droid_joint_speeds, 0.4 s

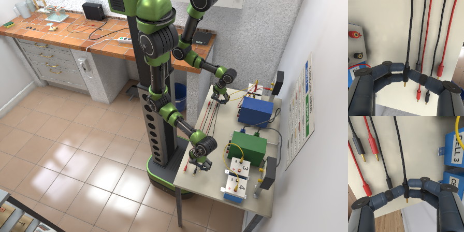R joints 19 -14 101 -9 -111 -26, 340 -306 57, 25 6 -97, 96 8 25, 5, tips 0 -11 127, 12 12 130, -12 11 130. L joints -3 -28 111 6 -111 8, 252 201 57, 21 -1 -98, -97 -9 -21, 5, tips 0 11 126, 12 -11 130, -12 -11 130. Torso joints 836. Base. Camera 531 -876 1180, -34 56 -76, 87 48 -4

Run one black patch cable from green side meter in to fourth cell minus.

[0.38, -0.15, 0.43, 0.49, 0.03, 0.07, 1.00, 0.000, 0.000, 0.000, 0.000, 0.000, 0.000, 0.000, 0.000, 0.000, -0.19, -0.24, 0.46, 0.04, 0.04, -0.35, 1.00, 0.000, 0.000, 0.000, 0.000, 0.000, 0.000, 0.000, 0.000, 0.000, 0.000, 0.000, 0.000, 0.000]
